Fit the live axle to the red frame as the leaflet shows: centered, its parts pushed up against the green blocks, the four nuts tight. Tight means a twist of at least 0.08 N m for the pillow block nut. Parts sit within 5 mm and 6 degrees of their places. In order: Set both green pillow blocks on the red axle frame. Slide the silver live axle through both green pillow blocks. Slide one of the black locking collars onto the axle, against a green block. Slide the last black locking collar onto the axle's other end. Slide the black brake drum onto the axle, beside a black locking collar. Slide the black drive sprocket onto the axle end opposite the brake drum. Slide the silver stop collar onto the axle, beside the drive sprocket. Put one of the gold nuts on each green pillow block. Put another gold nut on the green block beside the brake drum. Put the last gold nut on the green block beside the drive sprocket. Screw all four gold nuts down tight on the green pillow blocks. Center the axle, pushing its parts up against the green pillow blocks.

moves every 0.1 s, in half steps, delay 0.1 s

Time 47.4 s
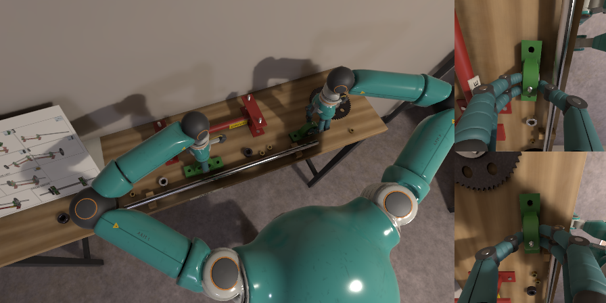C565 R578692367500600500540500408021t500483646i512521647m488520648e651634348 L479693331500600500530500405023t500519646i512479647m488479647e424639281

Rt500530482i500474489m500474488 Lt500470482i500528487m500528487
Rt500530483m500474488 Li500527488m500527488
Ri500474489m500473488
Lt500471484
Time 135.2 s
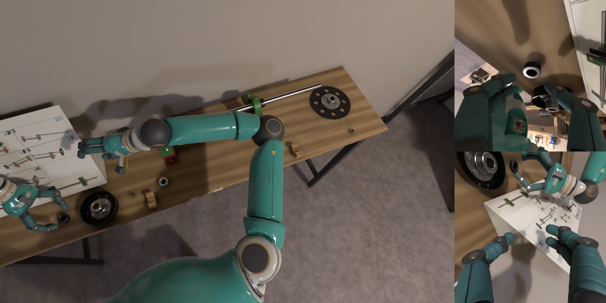C565 R405662323415552499449416482051t500465646i512533647m488533646e528649335 L367699287544586475529513595045t500532645i512469646m488469646e330643228

L502526499
L500514500
Lt500501501
L499506498
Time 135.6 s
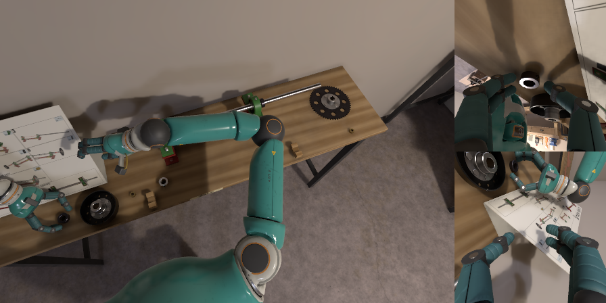C565 R405662323415552499449416482051t500465646i512533647m488533646e528649335 L367704287544587476529512595044t500531644i512469646m488469646e330644228

hold
Lt500503501
L499504498
Lt500498501i500504500m500504500
Lt500489501i500511500m500512500
Li500511500
L499504498t500488500i500511500m500512500
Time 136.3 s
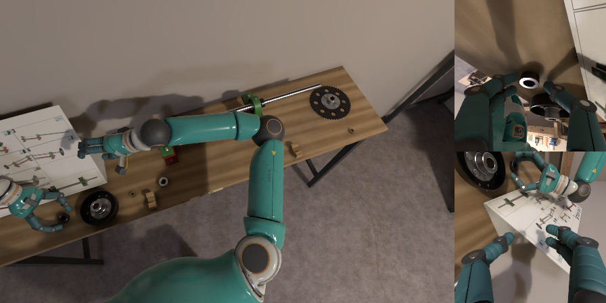C565 R405662323415552499449416482051t500465646i512533647m488533646e528649335 L367704287544587476529511595040t500529646i512473646m488472647e330644228

Lt500497499i500502500m500502500
Lt500495498i500504499m500502499
Lt500492496i500506497m500503498
Lt500491497i500507498
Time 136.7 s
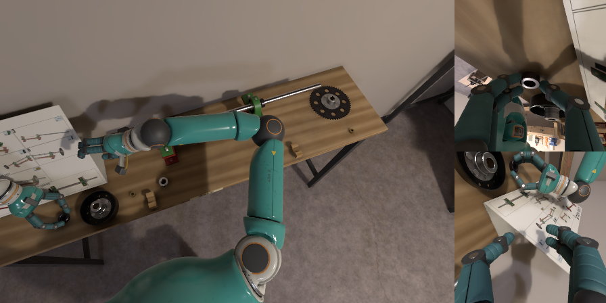C565 R405662323415552499449416482051t500465646i512533647m488533646e528649335 L367704287544587476529512595026t500523646i512478647m488481646e330644228

Lt500490497i500509498m500505499
hold
Li500509498
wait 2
R510498506477516494500t500498499i500503499m500503500 L504480500
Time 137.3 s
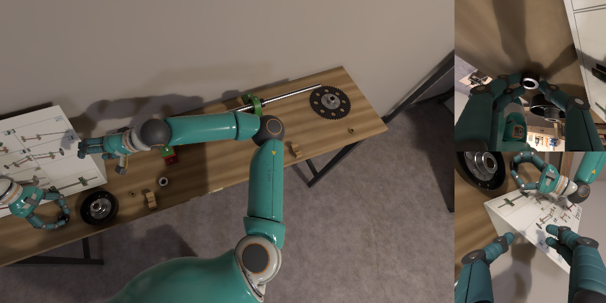C565 R405662323415552499449416482051t500465646i512533647m488533646e528649335 L367704287543587475529512595023t500521645i512478646m488485645e330645228

R521496514452530487500i500503499 L508460503500502500500
R527494517442538485500i500502500 L512458505509508495500t500493498m500501499
R529496516444540484500 L515470508517514493500t500495499i500509498
R526498516446540483500 L518480509524520490500t500494498i500510497m500502499
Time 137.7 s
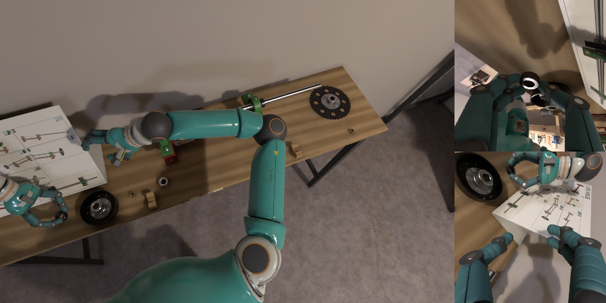C565 R409662325419559499442421521056t500463645i512536646m488536646e529647334 L368697288544587477533508594023t500521645i512477647m488485645e330643228

R526496516447542485500 L521482509528524488500t500492498
R526496516447544485500e506478495 L523486509528524490500t500491497i500510497m500503499
R526496516449546484500e510472493 L524486512529524491500i500511497
R526496516451546485500 L525488514529526491500
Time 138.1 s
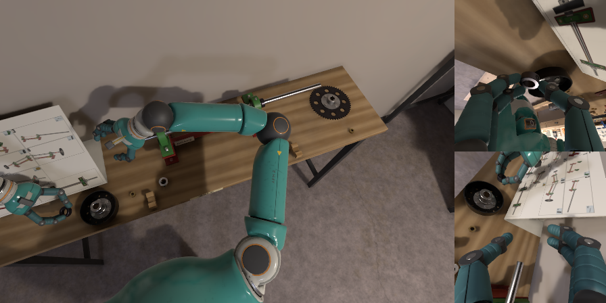C565 R415661329427568499448446566056t500463645i512536647m488536646e531643333 L373694290547587487548487587023t500521645i512478647m488485645e330642225

R526496516451548485500 L525488514529526491500t500493498i500510497
R526498516453550484500 L526488511528524492500t500494499i500509498m500501500
R526498516455552483500 L526488511529524494500
R524496517456552485500 L526488511530524493500t500494498
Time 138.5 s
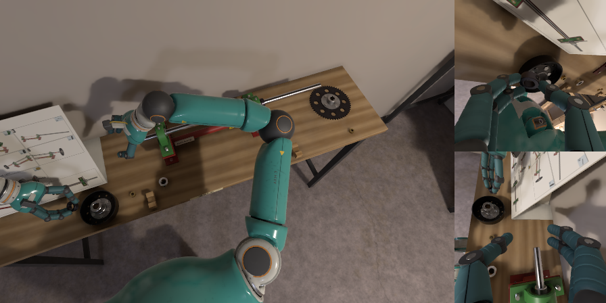C565 R421661332435576499474479594056t500463645i512536647m488536646e532639332 L379691293551586496562467571023t500521646i512477647m488485645e330642224

R524496517459554486500 L525488514530524493500m500502499
R526496516460554485500 L527488513531524495500
R526496516460556485500e501476493 L527490513530522498500e502494495
R526498516462556484500e500474491 L526490511530522498500e501492493
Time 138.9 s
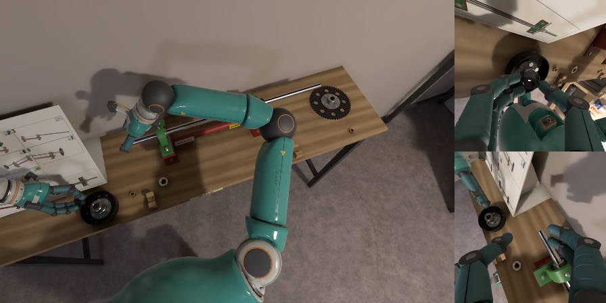C565 R427660336444583500513509599056t500463645i512536647m488536646e532635331 L385689296554584506571450549023t500521645i512477647m488485645e330642222

R526496516465558485500 L524488512530522498500
R526498516465558485500 L524488512530522498500
R526498516467560484500 L527488513531524499500
R524498517469560484500 L527488513534524500500
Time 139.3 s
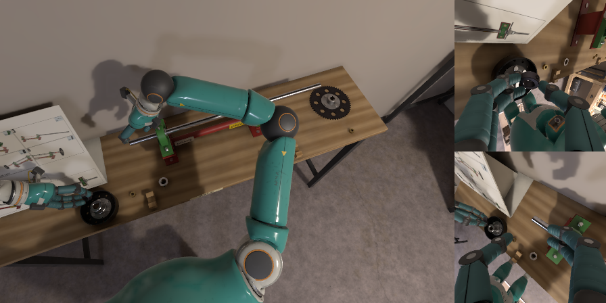C565 R433660339454589499555529578056t500463645i512536647m488536646e532630329 L390686299557581515577441524023t500521645i512477647m488485645e330642221

R524496515471562484500 L525490514534522500500
R526496516473562483500 L523490513532520501500
R526496516474562484500e497478490 L523490513530520502500
R526498516476564485500e497478490 L524492515533520503500
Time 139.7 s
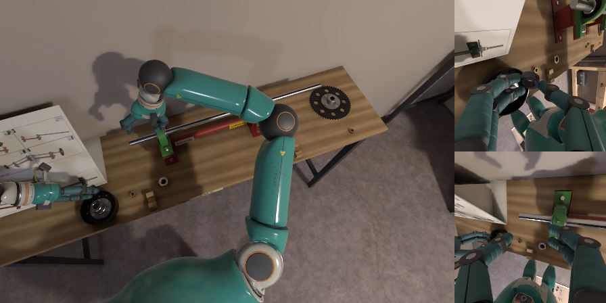C565 R439659343465594499587533538056t500463645i512536647m488536646e530627328 L396684302560576525579439496023t500521645i512477647m488485645e329642220

R526498516478566484500e494480492 L524492515533522503500
R526498516480566483500e492482493 L520492517534520505500
R524498517483564484500e491480491 L518494518534520505500
R524498517484566483500e489484492 L518494518532518506500
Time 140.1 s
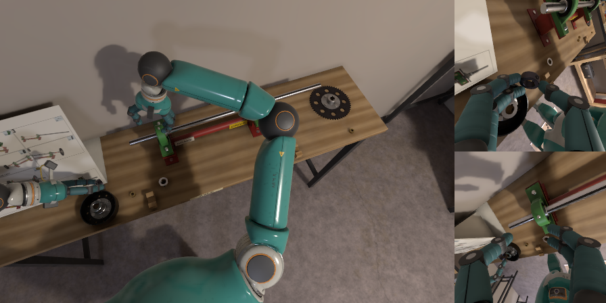C565 R445658346475597500596524488056t500463645i512536647m488536646e529622326 L401682306562571534579446469023t500521645i512477647m488485645e329643221

R526496516484566483500e490486494 L518494518532518506500
R526498516487566484500e490486494 L517494520533518507500
R524498517490568485500e490486494 L516496521534518509500
R524498517492568484500e489486492 L515498519534516509500
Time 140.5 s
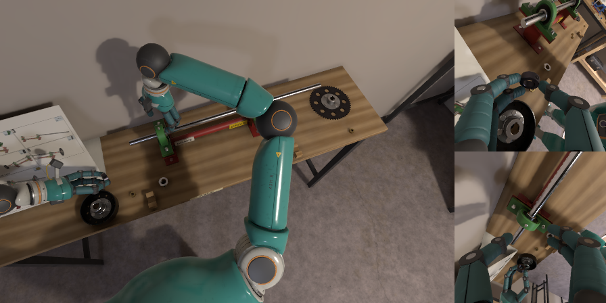C565 R451658350487599500580511441056t500463645i512536647m488536646e527619325 L404681311564565542575461447023t500521645i512478647m488485645e329644222

R525496514493566483500 L513498520536516508500
R525498514494564485500 L511498521534516509500
R521498514498556488500 L510498524534516509500
R514500509500534491500 L510500524534514509500
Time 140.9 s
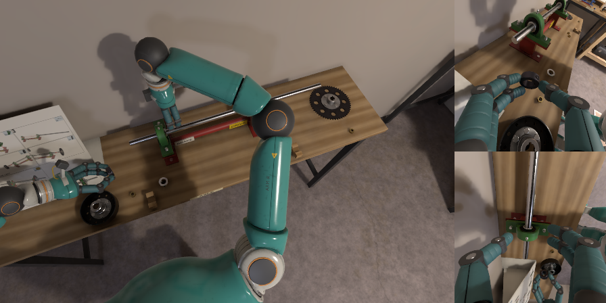C565 R456657353498600500544501410056t500463645i512536647m488536646e525616323 L407680315565558549569482430023t500521645i512478647m488485645e329646223

R504500503500512496500 L508500525535514511500e502504512
R500500500500502500500 L508500523534514514500e502504512
L507500526534512514500
L505504527533512512500
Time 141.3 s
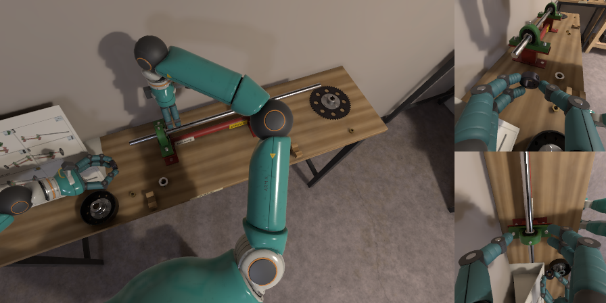C565 R457657354500600500534500406056t500463645i512536647m488536646e524616323 L409680321566550556562507422023t500521645i512478647m488485645e329648226

L503502528536512513500
L503504528536510513500
L503504528534510514500
L501506529535508515500
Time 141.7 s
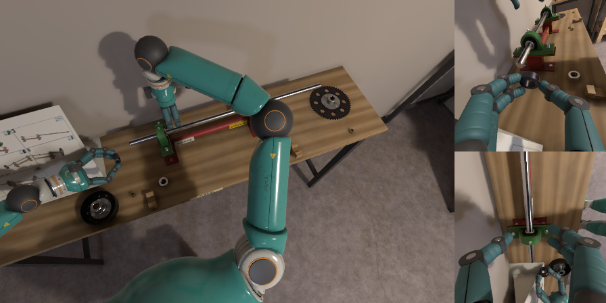C565 R457657354500600500535500406056t500463645i512536647m488536646e524616323 L410681328567540563552536422023t500521645i512478647m488485645e329653230

L500506530535508515500
L498506530535508515500
L497506533535506515500
L498508530533506516500
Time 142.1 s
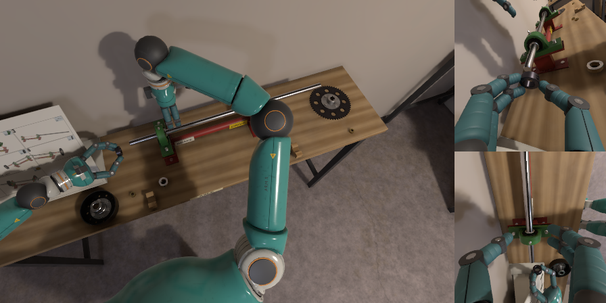C565 R457657354500600500535500406056t500463645i512536647m488536646e524616323 L410682334567532568543558431023t500521645i512478647m488485645e329657232

L499506528530504514500
L499504516518502509500
hold
hold
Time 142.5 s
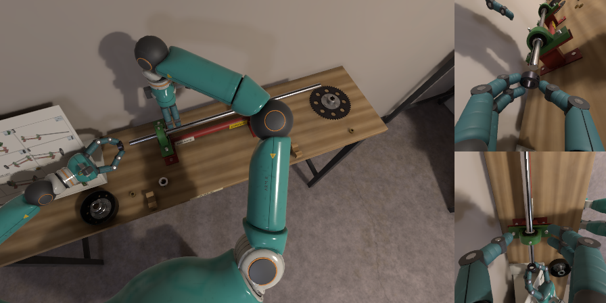C565 R457657354500600500535500406056t500463645i512536647m488536646e524616323 L410683338566525571535573441023t500521645i512478647m488485645e330663235

hold
L500500500
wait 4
L502498499
hold
hold
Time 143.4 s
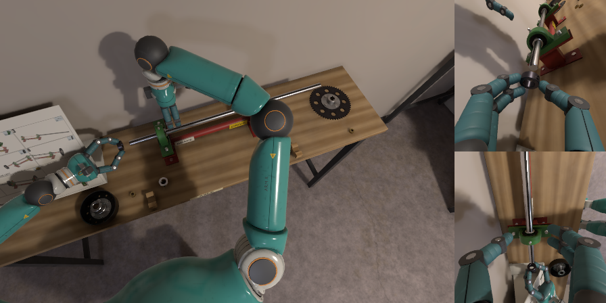C565 R457657354500600500535500406056t500463645i512536647m488536646e524616323 L410683338566526571535572441023t500521645i512478647m488485645e330663235

hold
R504514503t500508500i500492500m500492500 L513502504502500499500
R509530504t500512500i500488500m500488500 L526502507503500496500e505500518
R515546508t500512500i500488500m500488500 L526502507
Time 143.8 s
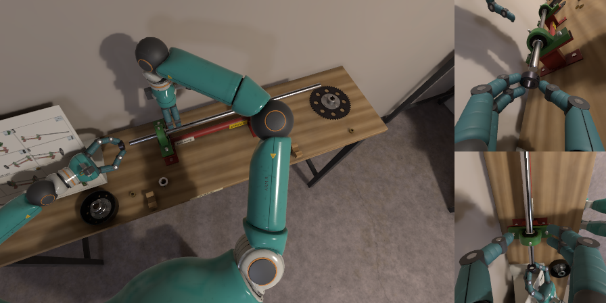C565 R458659354500600500535500406050t500466645i512533647m488533646e524616323 L412683339566525571536573441023t500521645i512478647m488485645e330662236

R518554509t500503500i500497500m500498500 L516502505
R518558509t500513496i500490497m500490497 L513502504
R517552507t500502500i500498500m500499500 L513500504
R512546505t500513496i500489497m500489497e513512504 L514500506
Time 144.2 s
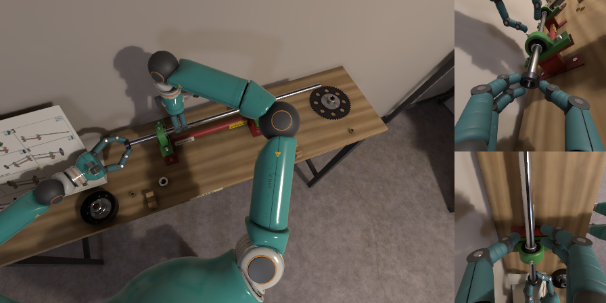C565 R461670356500600500535500406027t500478644i512522646m488523645e529620325 L416683340566524571537572442023t500521645i512478647m488485645e331663240

R506540503t500497502i500501501m500500501e510506502 L516500505
R501532502t500505499i500495499m500496499e503510505 L522500507
R500528500t500494503i500504502m500503502e503510505 L522500507
R500516500 L514500506
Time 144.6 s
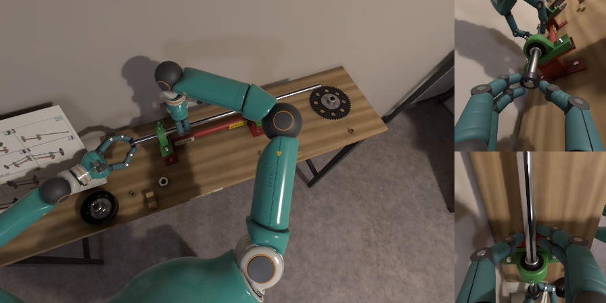C565 R462679357500600500535500406020t500481644i512518645m488519645e531623326 L420683342566524571537572442023t500521645i512478647m488485645e333668244

hold
R500500500
Rt500501500i500499500
Rt500505498i500496499m500497499
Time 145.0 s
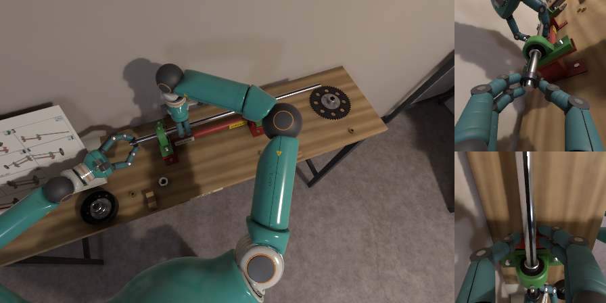C565 R462680357500600500535500406027t500477646i512521647m488521647e532624327 L421683342566524571537572442023t500521645i512478647m488485645e333669244

Rt500502500i500498500m500498500
Rt500505499i500496499m500496499
Rt500499500i500501500m500501500
Rt500499500i500501500m500500501
Rm500501501
hold
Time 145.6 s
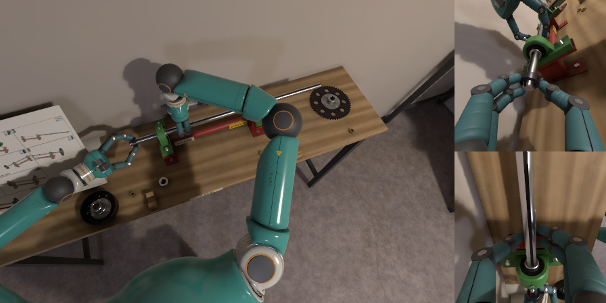C565 R462680357500600500535500406023t500479645i512519646m488520647e532624327 L421683342566524571537573442023t500521645i512478647m488485645e333669244

hold
Rm500499499 L502500499
Rt500508498i500494499m500493498 L507500501
Rt500502500i500497500m500496500 L522500507
Rt500507498i500494499m500494499 L536500513500502500500
Rt500515494i500489496m500488496 L547500516
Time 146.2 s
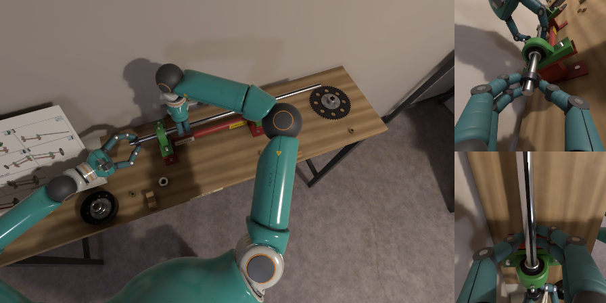C565 R462680357500600500535500406017t500482645i512516646m488516646e532623327 L424683343566524571537572442023t500521645i512478647m488485645e334671246

Rt500519491i500486494m500485493 L548500518500500500500
Rt500516492i500488495m500487494 L539500514
Rt500515494i500488496m500487495 L528500510
Ri500489496 L520500508
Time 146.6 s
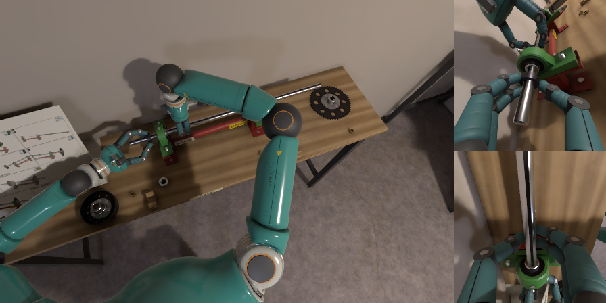C565 R462680357500600500535500406013t500484644i512515645m488515646e532624327 L433683346567524571536572441023t500521645i512478647m488485645e339678254

Rm500488496 L516500505
Rt500514495
Rt500513495i500490497m500489496 L503500501
Rt500512495i500491497
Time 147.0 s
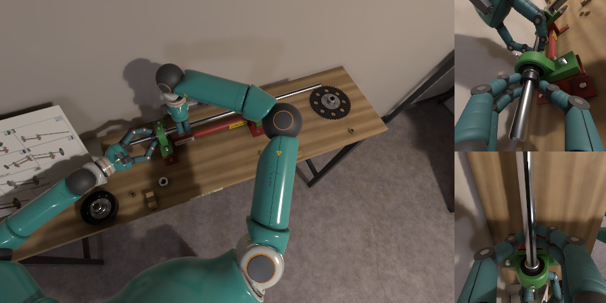C565 R462680357500600500535500406014t500484645i512515646m488515646e532623327 L435683347566524571537572442023t500521645i512478647m488485645e342680257

Rt500511496i500492498m500490497
Rt500508497i500494498m500493498 Lt500496499i500507498
Rt500503499i500498499m500498499 Lt500499500i500502500m500501500
Rt500499500i500501500m500501500 Lt500501500i500499500m500499500
Rt500498500i500502500m500502500 Lt500502500i500498500m500497500
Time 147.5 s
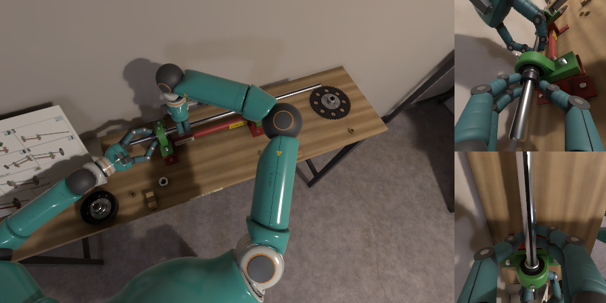C565 R462680357500600500535500406015t500483645i512515646m488516646e532623327 L435683347567524571537572442024t500522646i512477647m488485645e342680257

Rt500497500i500503500m500503500 Lt500503500i500497500m500496500
Lt500504500i500496500m500495500
Lt500505500i500496500m500492501
Rt500499500i500502500m500502500 Li500498499m500492501
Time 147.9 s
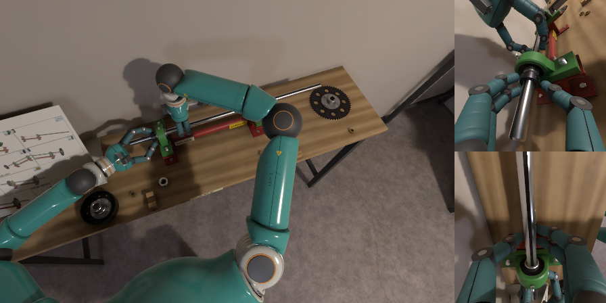C565 R462680357500600500535500406021t500480645i512518646m488518646e532623327 L435683347567524571537572442033t500526646i512473647m488479645e342680257

Rt500498500i500502500m500502500
hold
Le496488500
Rm500501500 Le495470503
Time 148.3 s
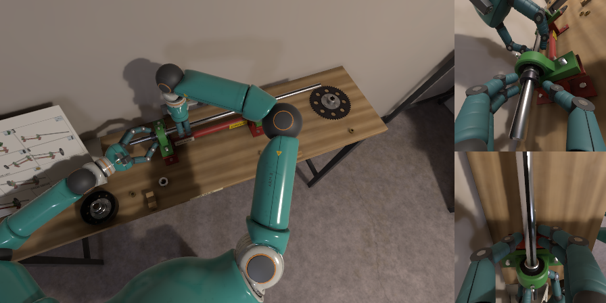C565 R462680357500600500535500406024t500479645i512520646m488520646e532623327 L435683347567524571537572442038t500528646i512473646m488474646e342680257

Lm500499500e493456504
Ri500501500 Le493450504
Le495452503
Le496458502
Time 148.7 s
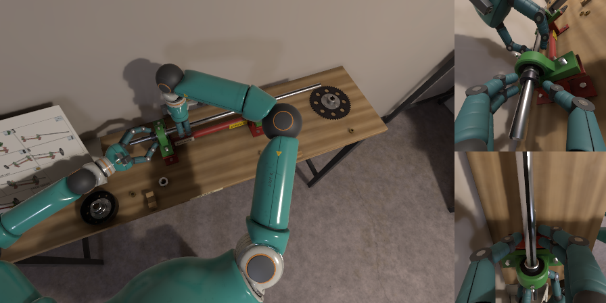C565 R462680357500600500535500406025t500478645i512521646m488521646e532624327 L435683347566524571537573442039t500528646i512473646m488473646e340670257

Le500458504
R500490500t500493500i500507500m500507500 L494498492t500506499i500494500m500494500
R500468500 L481490476501500502500t500507499
R499448498 L474480468503504510500t500505500
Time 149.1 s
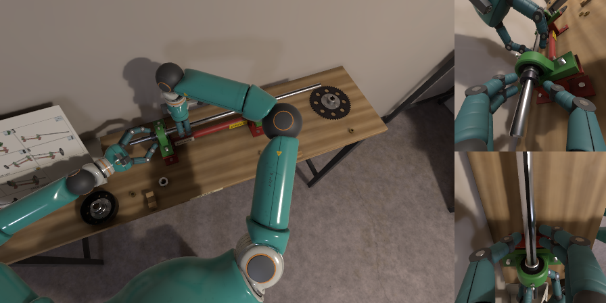C565 R463678357500600500535500406031t500475645i512524646m488523646e531624326 L434683346566524571537573442043t500531645i512470646m488471646e339664257

R499434498 L480472470509510522500
R500434500 L485468476514512531500
R501448502 L486468478515514533500e509386477
R500468500 L484468483514514531500e520378478
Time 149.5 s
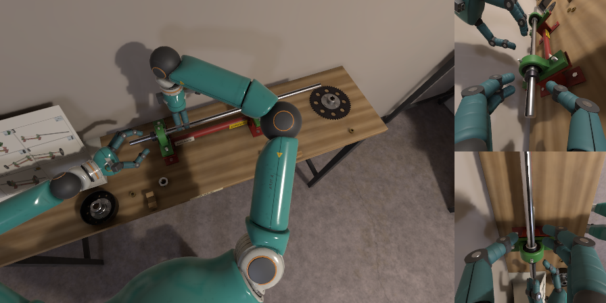C565 R462665357500600500535500406039t500471645i512528646m488528646e530620325 L430677340567530568520582446050t500535645i512467646m488467646e337650251

L483470493514514531500e531380482
R500498500 L479476502513514529500
L475476508514516531500
L471476513514518531500
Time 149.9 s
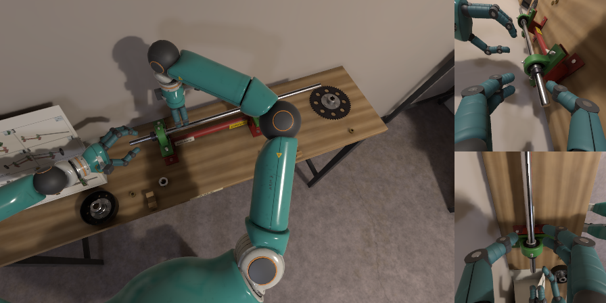C565 R462662357500600500535500406039t500471645i512528646m488528646e529618324 L425670339567538564492589455050t500534646i512467646m488467646e345620246

L469476518514518531500
L465480520514518531500
L466480522514520531500e538458503
L468478521515520528500e522480504
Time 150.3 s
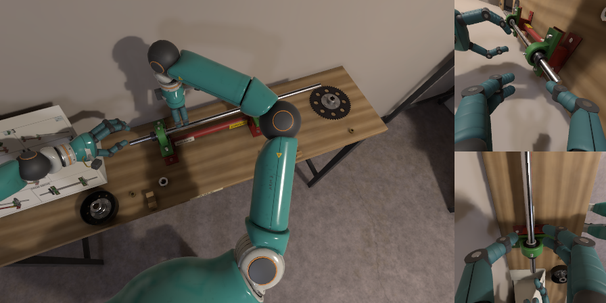C565 R462662357500600500535500406039t500471645i512528646m488528646e529618324 L418665343566546559466589468050t500534646i512467646m488467646e355605246

L470480520514520527500e512492505
L474486516509516522500e507496505
L487492509506508512500
L497500504502502504500
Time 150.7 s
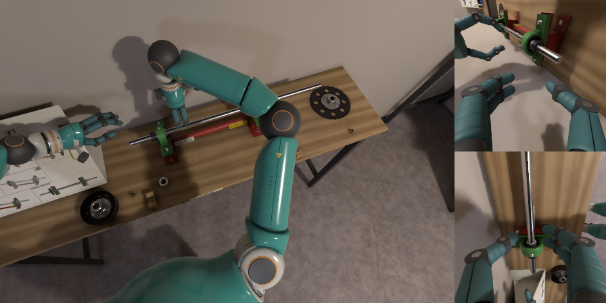C565 R462662357500600500535500406039t500471645i512528646m488528646e529618324 L413662346565552555450584479050t500534646i512467646m488467646e357604246

hold
hold
L501500493501492493500t500507500i500493500m500493500
L500502487501486484500t500515500i500485500m500484500
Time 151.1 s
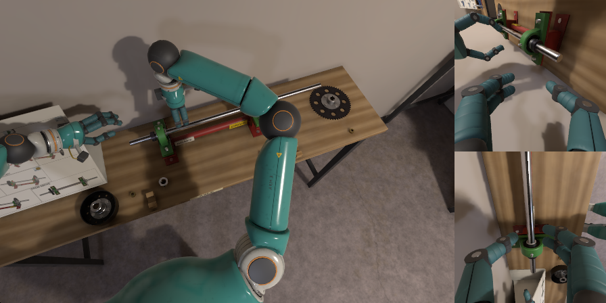C565 R462662357500600500535500406039t500471645i512528646m488528646e529618324 L413662346565552556450584480051t500535646i512467646m488467646e357604247

L499502480501478479500t500523500i500477500m500477500
L497504477500472478500t500527500i500474500m500474500
L499502471498468479500t500528499i500472500m500472500
L495504469497468481500t500518500
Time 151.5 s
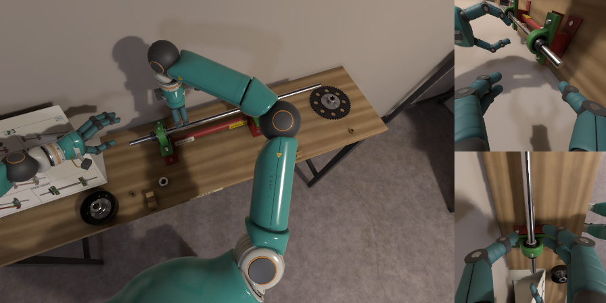C565 R462662357500600500535500406039t500471645i512528646m488528646e529618324 L413663342561542567468591472101t500560646i512442647m488442647e350609241

L495506464494466488500
L493508461489464492500t500503500e476516463
L491508457487466500500e485508467
L487514453484468508500e492500472
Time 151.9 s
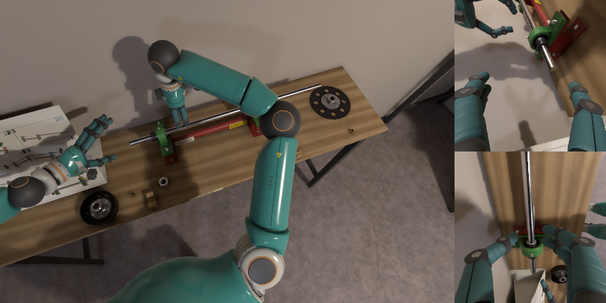C565 R462662357500600500535500406039t500471645i512528646m488528646e529618324 L411664334546542579484591461126t500574646i512426647m488426647e343614233

L487512453482470514500e496498479
L484514452481472519500e498498488
L482516453479476525500e501496497
L482516453477482525500e505490502
